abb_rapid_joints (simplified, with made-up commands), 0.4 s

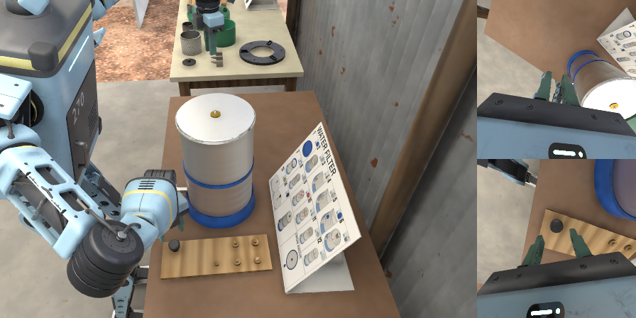R joints 80 46 -112 123 -125 69 -37, 288 -190 97, -1 1 -100, 83 56 0, 50. L joints 126 51 -101 112 106 -91 -96, 419 246 432, 0 0 -100, 43 -90 0, 20. Torso joints 496. Base. Camera 461 -796 962, 3 72 -69, 100 -5 -1
T_ROB_R: MoveAbsJ [80.4,45.5,-112.0,122.6,-125.2,68.5,-37.1], v10, fine, tool0;
T_ROB_R: g_MoveTo 50.3;
T_ROB_L: MoveAbsJ [126.2,51.4,-101.5,111.7,106.0,-91.5,-95.5], v10, fine, tool0;
T_ROB_L: g_MoveTo 19.7;
Set_torso [496.4];
Set_base [0.0,0.0,0.0];

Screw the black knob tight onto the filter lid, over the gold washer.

T_ROB_R: MoveAbsJ [78.0,45.0,-112.7,119.8,-127.3,66.1,-38.0], v60, fine, tool0;
T_ROB_L: MoveAbsJ [126.1,51.4,-101.5,111.7,106.0,-91.4,-95.5], v10, fine, tool0;
Set_base [0.2,-0.1,0.0];
